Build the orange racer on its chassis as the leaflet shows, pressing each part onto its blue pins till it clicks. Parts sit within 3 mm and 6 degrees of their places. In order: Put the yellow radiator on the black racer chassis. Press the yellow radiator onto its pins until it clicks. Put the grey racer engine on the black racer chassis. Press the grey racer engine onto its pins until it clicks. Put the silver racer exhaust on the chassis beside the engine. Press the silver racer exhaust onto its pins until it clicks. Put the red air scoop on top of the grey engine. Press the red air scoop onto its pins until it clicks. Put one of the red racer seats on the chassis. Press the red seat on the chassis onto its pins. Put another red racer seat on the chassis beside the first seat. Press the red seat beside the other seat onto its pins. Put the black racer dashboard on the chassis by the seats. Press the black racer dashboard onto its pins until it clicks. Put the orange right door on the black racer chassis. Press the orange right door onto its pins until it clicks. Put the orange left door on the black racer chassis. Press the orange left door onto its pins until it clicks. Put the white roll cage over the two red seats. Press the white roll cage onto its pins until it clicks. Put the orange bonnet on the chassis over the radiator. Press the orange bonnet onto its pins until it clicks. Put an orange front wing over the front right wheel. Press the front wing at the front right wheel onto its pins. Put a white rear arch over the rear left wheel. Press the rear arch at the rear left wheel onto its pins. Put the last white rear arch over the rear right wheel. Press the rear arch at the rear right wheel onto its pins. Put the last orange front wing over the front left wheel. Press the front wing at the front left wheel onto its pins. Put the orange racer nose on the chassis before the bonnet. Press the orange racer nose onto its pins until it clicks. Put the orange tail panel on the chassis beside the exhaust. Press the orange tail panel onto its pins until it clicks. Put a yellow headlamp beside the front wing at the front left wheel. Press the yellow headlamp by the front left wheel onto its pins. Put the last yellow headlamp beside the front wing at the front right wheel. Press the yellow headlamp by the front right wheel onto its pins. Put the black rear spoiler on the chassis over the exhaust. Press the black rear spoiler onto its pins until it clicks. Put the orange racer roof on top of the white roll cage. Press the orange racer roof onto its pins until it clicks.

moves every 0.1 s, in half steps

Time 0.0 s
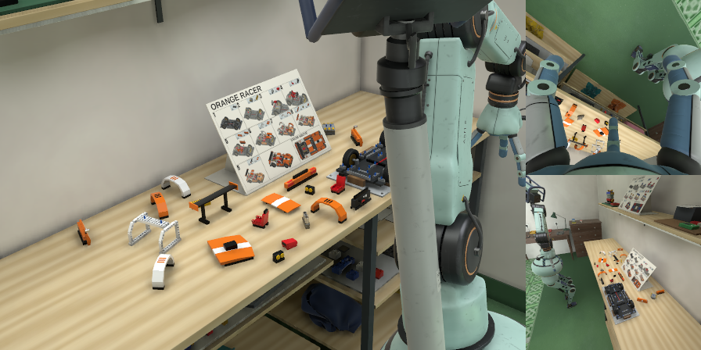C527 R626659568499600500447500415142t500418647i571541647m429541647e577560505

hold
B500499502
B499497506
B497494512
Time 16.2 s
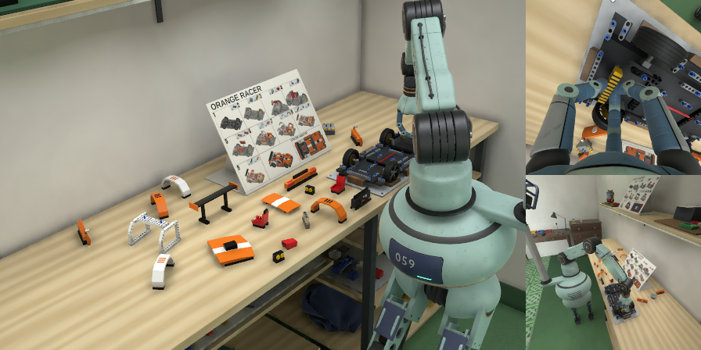C527 R616714738503600504429505430005t500483646i506505644m496505645e603600665

Rm521485482
hold
hold
Rt500515492i484490488m517488487
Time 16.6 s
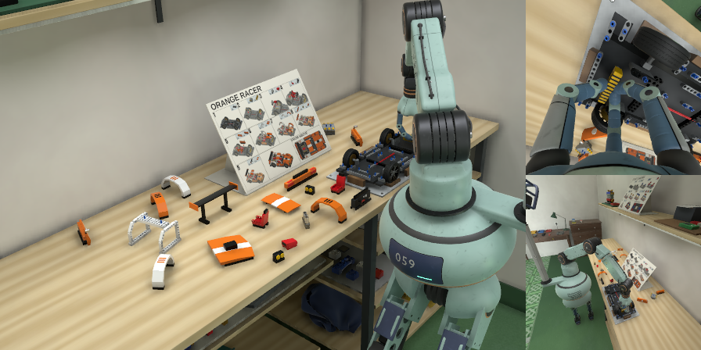C527 R616715738503600504429505430005t500483646i506505644m496505645e603600666

Rt500505498i494496497m506496497
Rt500499500i501500500m499500500
Rt500497500i503502500m497502500
Rt500496500i504502500m496502500
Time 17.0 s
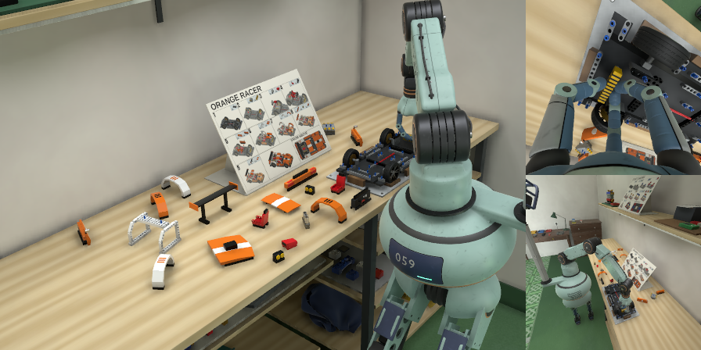C527 R616715738503600504429505430011t500479646i509506644m493507645e603600666

Ri503502500m497502500
hold
R500500500t500501500i505503501m492503501
Rt500502500i506503501m492503501
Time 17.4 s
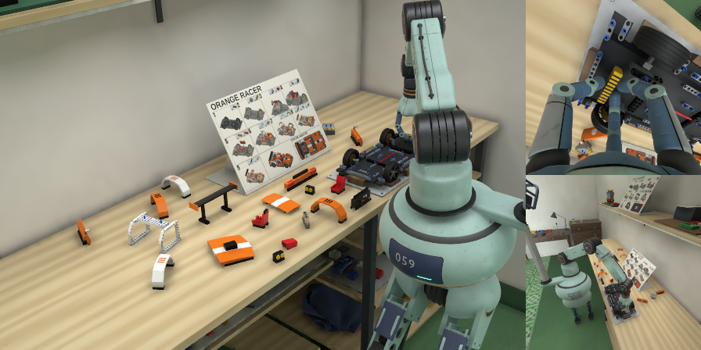C527 R616715738503600504429505430019t500478646i513508645m488509646e603600666

Ri506503502m492502501
hold
Ri504501501
Ri504501501m496501501
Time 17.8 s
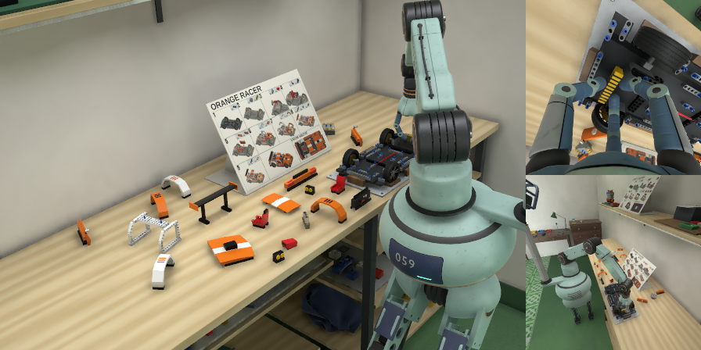C527 R616715738503600504429505430022t500479646i515510646m485510646e603600666

Ri504501501m496501501
Ri505501501m495501501
hold
Ri505501501m495500501
Rm495500501
Ri506502502
Rm494500501
hold
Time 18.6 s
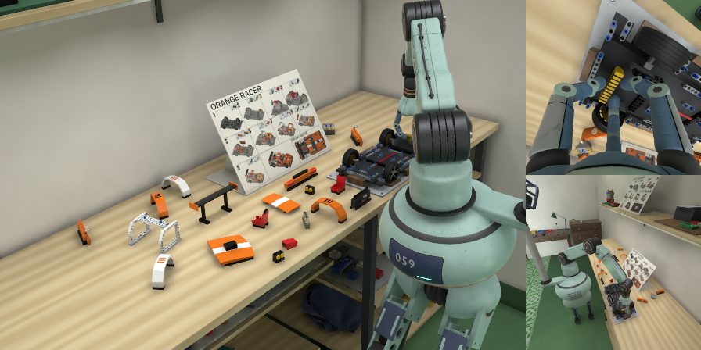C527 R616715738503600504429505430024t500479646i517510646m483510646e603600666

R500488500
R501470498
R501458498m500501500
R500456500t500497500i501501499m500502500
